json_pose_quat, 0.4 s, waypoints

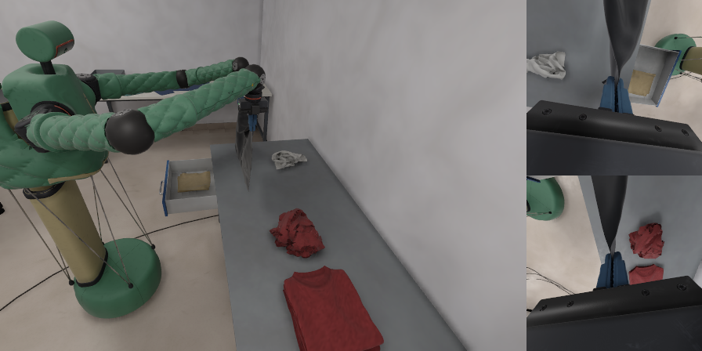R 859 -282 1324, 0 0 -100, 100 8 0, 2. L 867 104 1262, -3 -17 -99, -100 4 3, 2. Base. Camera 655 -1284 1814, 21 78 -58, 97 -22 5
{"right": {"position": [0.859, -0.282, 1.324], "rotation": [0.001, 0.677, 0.736, 0.000], "gripper": 0.002}, "left": {"position": [0.867, 0.104, 1.262], "rotation": [0.071, 0.689, -0.719, 0.050], "gripper": 0.002}, "base": [0.000, 0.000, 0.000]}

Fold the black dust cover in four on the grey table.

{"right": {"position": [0.851, -0.279, 1.302], "rotation": [0.000, 0.708, 0.707, 0.000], "gripper": 0.000}, "left": {"position": [0.853, 0.114, 1.302], "rotation": [0.001, 0.707, -0.707, 0.000], "gripper": 0.000}}
